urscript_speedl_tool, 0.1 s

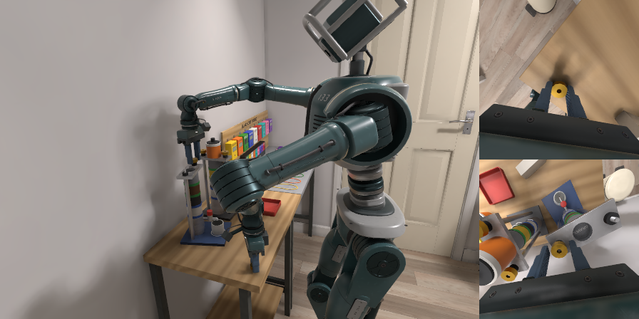R -190 311 983, 0 100 1, -44 1 -90, 39. L 18 592 719, 1 100 1, -13 0 99, 27. Base. Camera 608, -2 31 95, 100 5 0

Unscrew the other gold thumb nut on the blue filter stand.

speedl(in_tool([0.000, -0.001, 0.000, -0.10, -0.03, 2.02]), a=5) # right
rq_move(165) # right
speedl(in_tool([0.000, 0.000, 0.000, 0.00, 0.00, 0.00]), a=5) # left
rq_move(213) # left
set_base([0.000, 0.000, 0.00])
